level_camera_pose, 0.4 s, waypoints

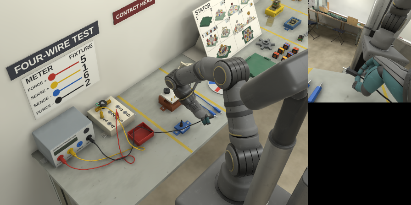R 199 1073 921, 39 91 16, 39 0 -92, 0, tips 14 29 90, 16 45 92, 5 36 57. Base. Camera 1130, 0 72 69, 100 1 0
R550768480539591516539500408000t500500500i500500500m500500500 B500500500

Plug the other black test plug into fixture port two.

R534747473551585510496514401000t500501499i500498499
